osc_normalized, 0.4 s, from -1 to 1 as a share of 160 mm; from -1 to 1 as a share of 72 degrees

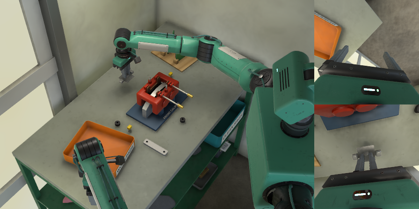R 631 -607 111, -1 0 -100, 53 85 -1, 14. L 653 45 202, 0 0 -100, 0 100 0, 110. Base. Camera 403 741 1415, 4 -67 -74, -100 -6 0

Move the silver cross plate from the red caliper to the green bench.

[0.099, -0.057, -0.424, 0.000, 0.000, 0.000, 1.00, 0.000, 0.000, 0.000, 0.000, 0.000, 0.000, -1.00, 0.000, 0.000, 0.000]
